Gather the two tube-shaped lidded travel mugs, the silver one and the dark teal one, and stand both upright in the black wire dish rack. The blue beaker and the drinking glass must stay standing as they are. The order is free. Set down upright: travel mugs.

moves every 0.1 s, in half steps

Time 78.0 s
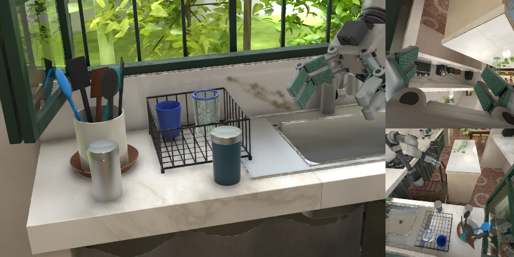C524 R548570427441554440565488425112

R500498498
R499502504502498500500
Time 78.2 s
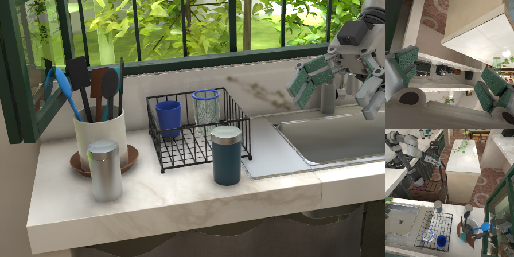C524 R548570427441554440565488425112

R494510515506496499500
R486518535512490498500
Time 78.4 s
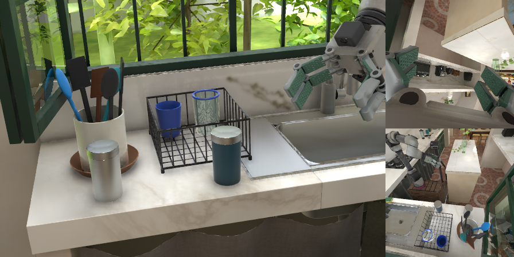C524 R547572429442556440566489426112

R478526559518484499500
R472528574524478498500
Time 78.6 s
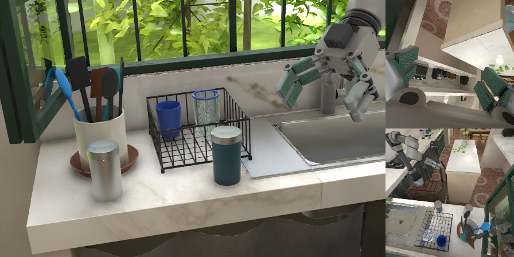C524 R545574436446560441571494430112

R471526578530474497500
R472520576532474497500
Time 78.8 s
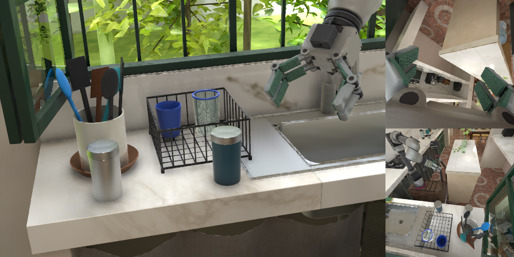C524 R542577444452567443577500436112

R474518571532474497500
R475514567534474496500
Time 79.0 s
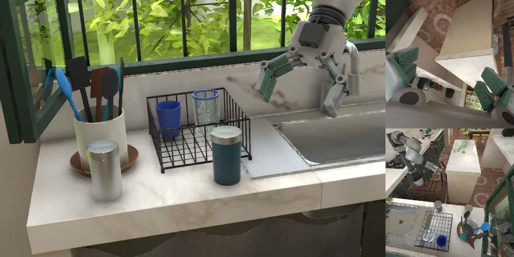C524 R539579451458573446583506444112

R477514565534474496500
R478512563532474497500
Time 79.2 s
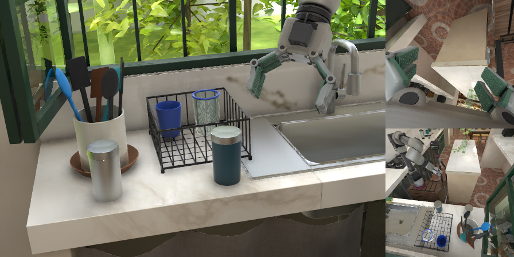C524 R537581458464580451588511453112

R478512561532474495500
R478512559534474496500
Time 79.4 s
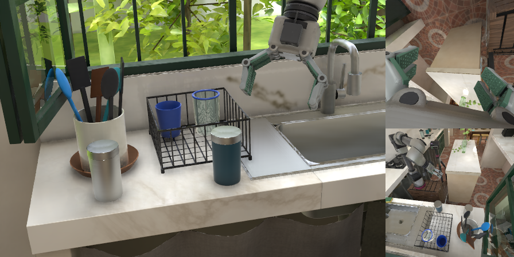C524 R534582464470585457592514463112

R480512558534472496495
R480512558534472496500
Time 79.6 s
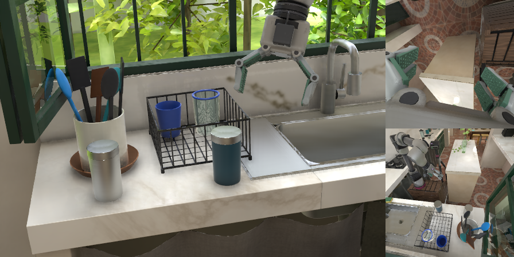C524 R532583471475590464595516474112

R480512558532474497492
R480512558532474497500
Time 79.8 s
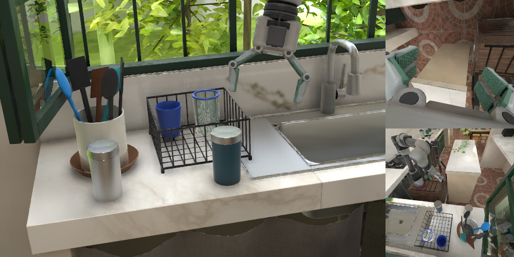C524 R530585477479593471597517484110

R480512558532474497489
R478514559534472498500
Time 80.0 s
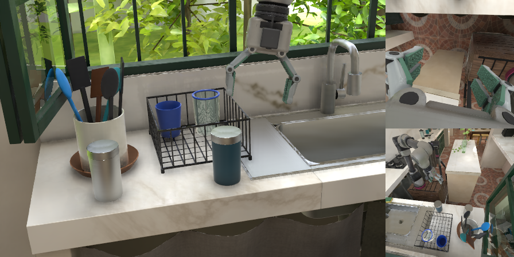C524 R528587483482596480598517496101

R480516558534474498497
R480516562534474498500
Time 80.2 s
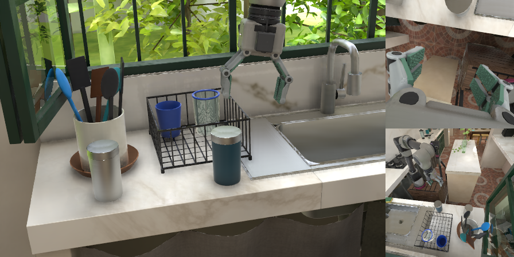C524 R526589489485598489598516507098

R478518563534474496497
R477522565534472496500
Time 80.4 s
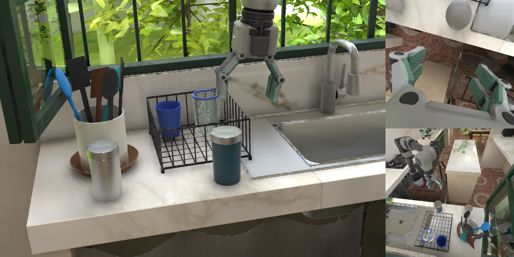C524 R524591496487599499597513518094

R475524565534472498500
R475530569534474498500
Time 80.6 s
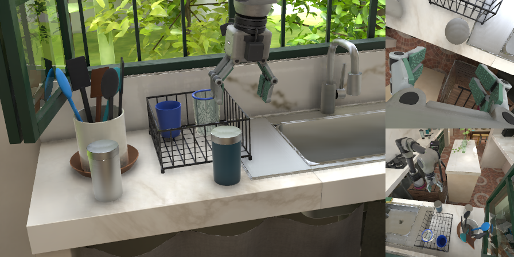C524 R521594503487599508595510529094

R476538571534474498500
R476552571530474499500
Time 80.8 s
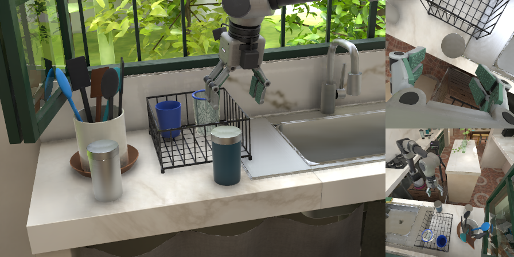C524 R518598510487598518592505538094

R477562565528478497500
R482560548520484499500
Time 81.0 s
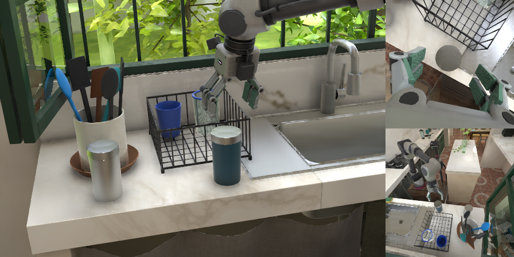C524 R516605517487596525589501545094

R490546526
R497524509
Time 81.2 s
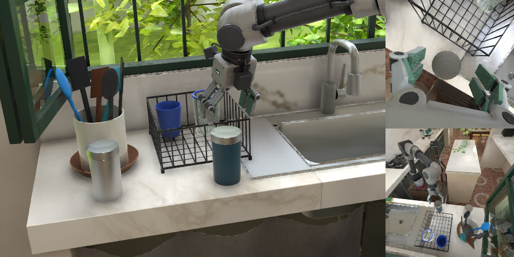C524 R515610519486596526588500547094

R500508502
R502498498502500502500
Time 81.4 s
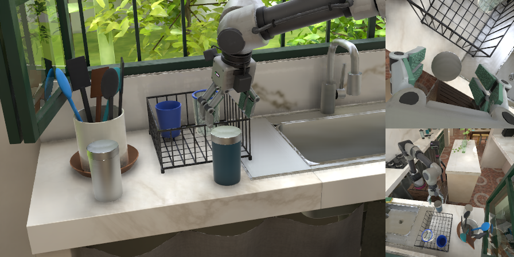C524 R515610519486595527588500547094

hold
hold
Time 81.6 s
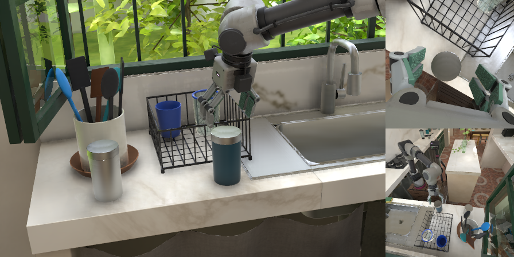C524 R515610519486595527588500547094

R502498498
hold
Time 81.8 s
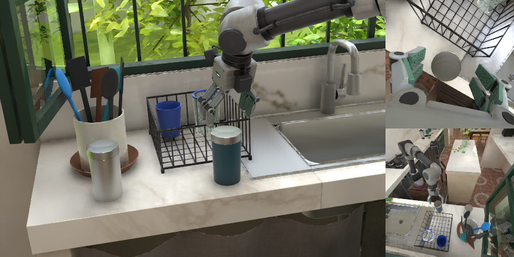C524 R515610519486595527588500547094

R502496498
R503494495
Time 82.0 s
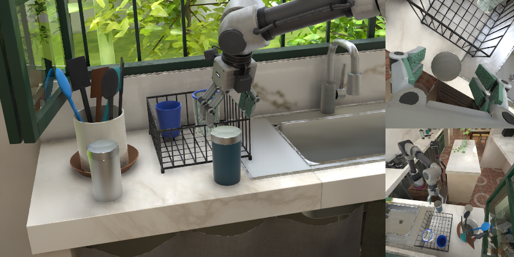C524 R515610519486595527588500547094

hold
hold
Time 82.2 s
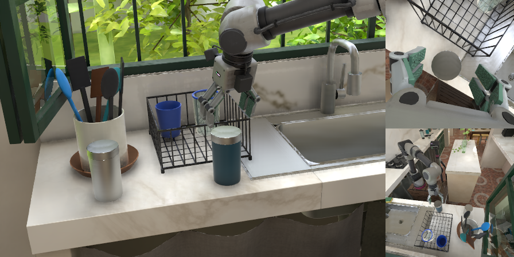C524 R515610519486595527588500547094

hold
R500506500
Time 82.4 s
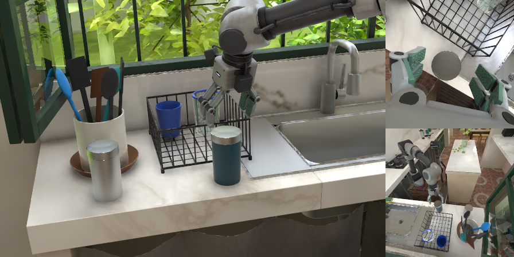C524 R515610519486595527588500547094

R498518500
R496538503
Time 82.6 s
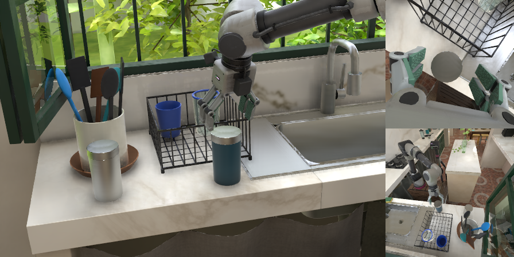C524 R515613519486595527588500547094

R494554503
R498564500
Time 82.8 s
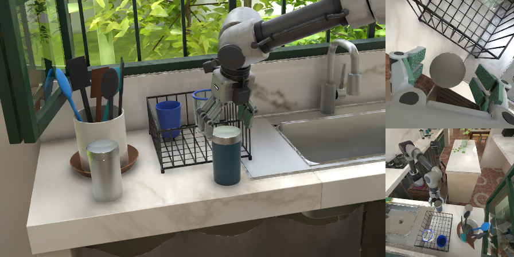C524 R514619520486595527588500547094

R500560498
R502544498
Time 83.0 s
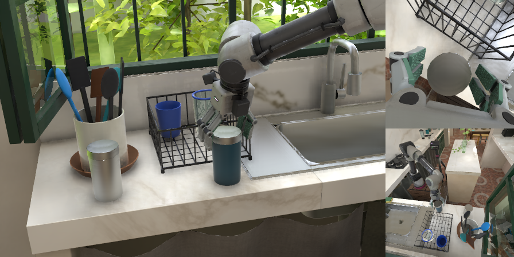C524 R514626520486595527588500547094

R502526500
R502510500
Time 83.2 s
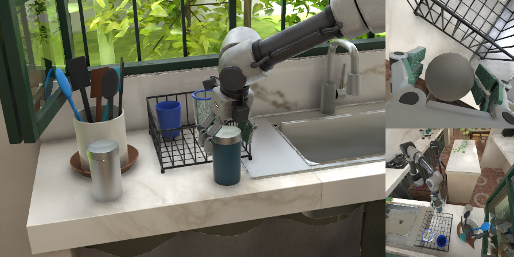C524 R514628520486595527588500547094

R504502497
hold
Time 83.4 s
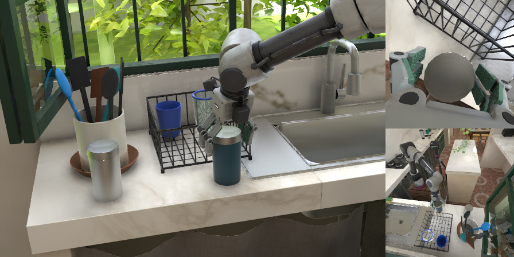C524 R514628520486595527588500547094

R502496498500500500460
hold
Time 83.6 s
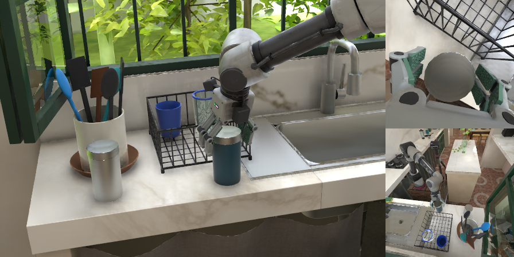C524 R514628520486595527588500547094

hold
hold
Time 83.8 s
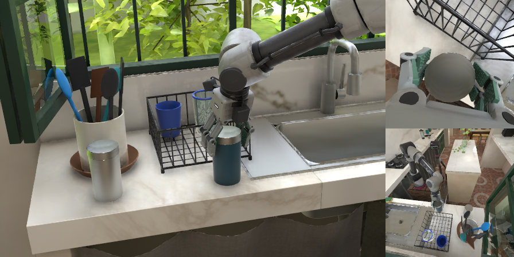C524 R514628520486595527588500547069

hold
hold
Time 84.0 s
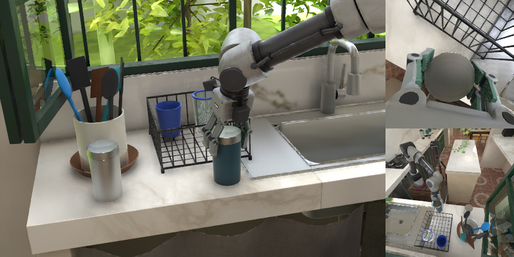C524 R514628520486595527588500547068

hold
hold
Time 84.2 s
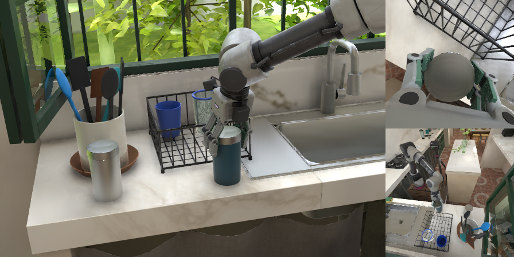C524 R514628520486595527588500547068

R502486498
R502470498
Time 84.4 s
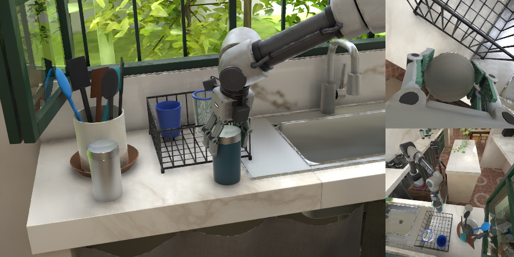C524 R514627520486595527588500547068

R502440498
R504416499
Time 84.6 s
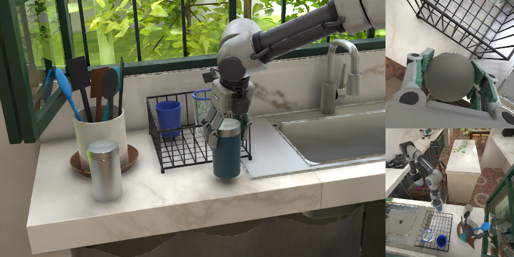C524 R514621520486595527588500547068

R502396502
R501390506
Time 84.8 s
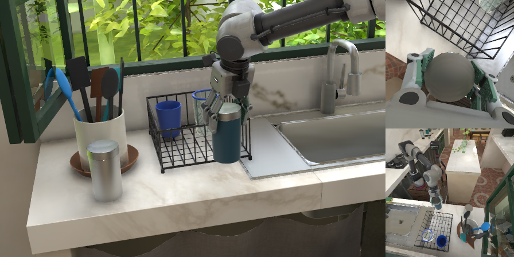C524 R514611520486595527588500547068

R496390523500498500500
R493396542500494500500
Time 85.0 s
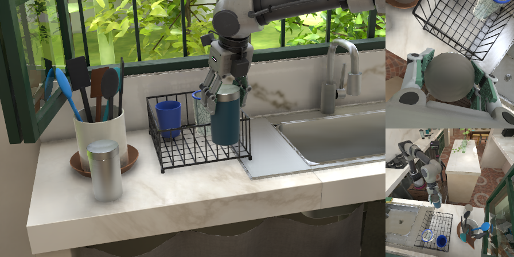C524 R513600523485595527588500548068

R488418569500494500500
R482444586500492500500
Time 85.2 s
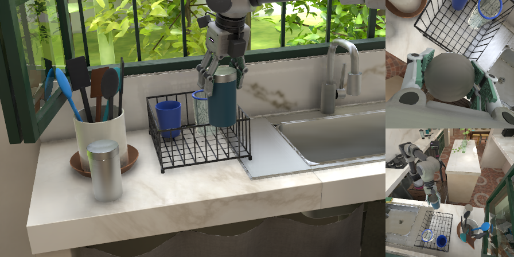C524 R512592530485595526587500550068

R479470601502492500500
R478488605502492502500
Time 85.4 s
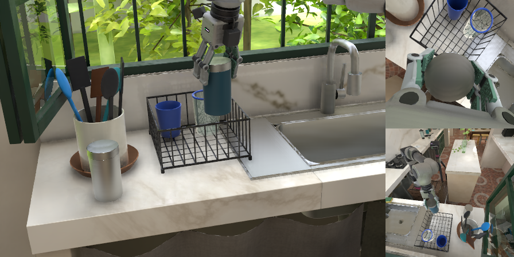C524 R509590541484595526585500553068

R480508599502494502500
R484520582
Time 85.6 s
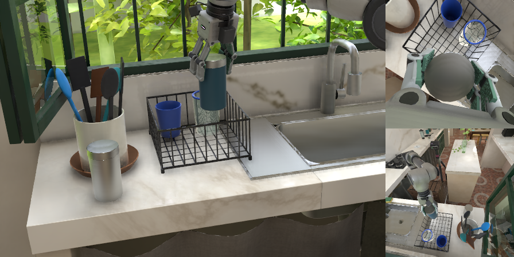C524 R507592551483595525584500555068

R491524552502498502500
R496520525
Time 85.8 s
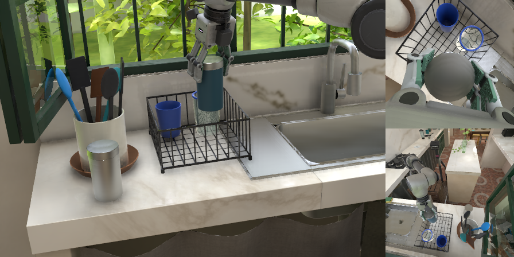C524 R506595556483595525584500555068

R501510504
hold
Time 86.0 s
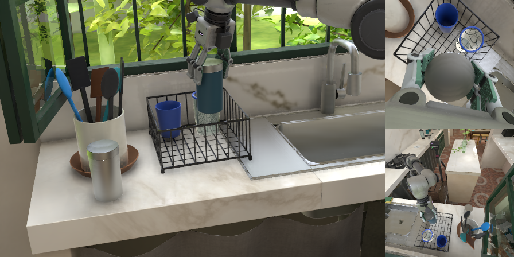C524 R506596556483595526584500555068

R504496497500498500500
hold
